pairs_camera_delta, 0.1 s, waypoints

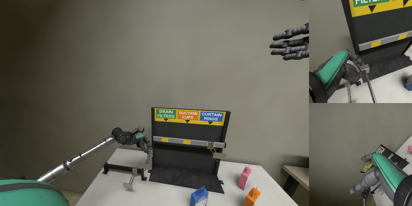R 254 -151 190, -78 -17 60, 60 8 80, 96, tips 15 -12 123, 21 106 124, 4 106 125, -13 107 122, -28 104 102. L -36 278 609, 50 85 17, -16 29 -94, 11, tips 14 -33 124, 24 -59 126, 7 -60 125, -10 -42 56, -22 -42 51. Base. Head 30 16. Camera 695, 0 -96 -28

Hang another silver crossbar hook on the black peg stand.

R: position x=+0 y=+1 z=+0 | L: position x=+72 y=-23 z=-33 rotation rx=+0.6 ry=+0.5 rz=+0.2 grip=-11 thumb thumb_x=+3 thumb_y=-18 thumb_z=-6 index index_x=-2 index_y=+9 index_z=-3 middle middle_x=-1 middle_y=+8 middle_z=-3 ring ring_x=-1 ring_y=+0 ring_z=+1 little little_x=+0 little_y=+0 little_z=+0 | base forward=+0 left=+1 turn_left=+0.0
